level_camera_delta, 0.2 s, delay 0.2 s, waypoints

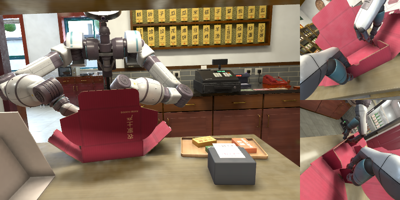R -265 326 808, 12 93 -36, 95 -1 31, 0, tips 19 45 152, 35 66 155, 7 62 151. L -136 341 948, 4 99 -10, -25 10 96, 1, tips 18 -47 153, 29 -67 154, 5 -69 154. Base. Camera 386, -1 19 98, 100 4 0

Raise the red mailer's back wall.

R503505502502499501501t504526490i494481491m500497498 L500439506500500500510t502507499i500492500m500492500 B500500500
